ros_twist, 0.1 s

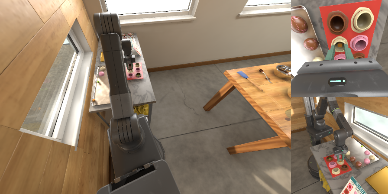R 669 -176 52, 0 0 -100, -27 -96 0, 30. Base. Camera -101 -27 692, 52 -21 -83, -37 -93 0

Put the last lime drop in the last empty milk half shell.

twist: {linear: {x: -0.006, y: 0.092, z: 0.071}, angular: {x: 0.00, y: 0.00, z: 0.00}}
gripper: {position: 0.030}
cmd_vel: {linear: {x: 0.000, y: 0.000}, angular: {z: 0.00}}
